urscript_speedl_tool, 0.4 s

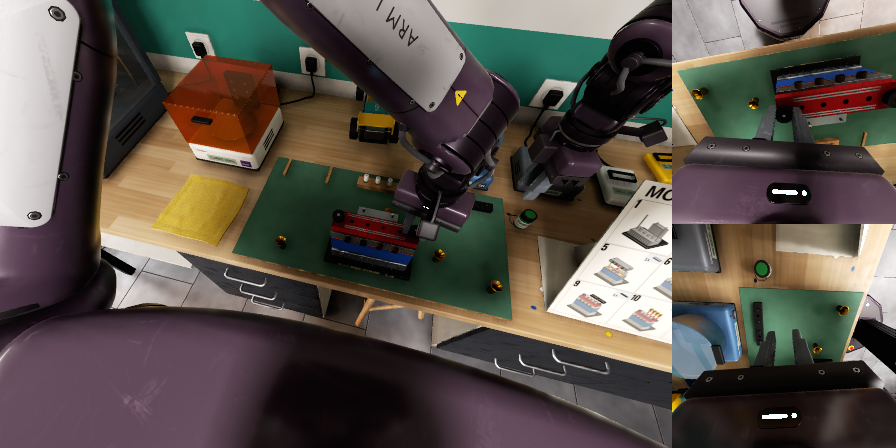R 371 414 328, 0 100 0, -12 0 -99, 24. L 149 442 249, 0 100 1, -88 0 47, 23. Base. Camera 1359, 0 86 51, 100 0 0

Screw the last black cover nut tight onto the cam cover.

speedl(in_tool([0.000, 0.000, 0.000, 0.00, 0.00, 0.00]), a=5) # right
rq_move(200) # right
speedl(in_tool([0.000, 0.000, 0.000, 0.00, 0.00, -0.09]), a=5) # left
rq_move(167) # left
set_base([0.000, 0.000, 0.000])
